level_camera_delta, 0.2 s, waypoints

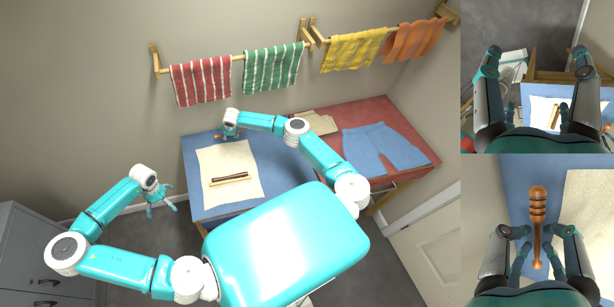R -51 1014 806, -9 94 33, -53 24 -81, 29, tips 0 -21 123, 21 0 122, 0 21 123, -22 0 122. L -326 929 394, 1 100 -1, -87 1 49, 126, tips 0 73 123, 73 0 123, 0 -73 123, -73 0 123. Base. Camera 1868, -4 83 56, 100 5 0

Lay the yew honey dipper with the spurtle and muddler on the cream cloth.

R500487464493500498485t500503499i496500499m500496499r503500499 L500500500
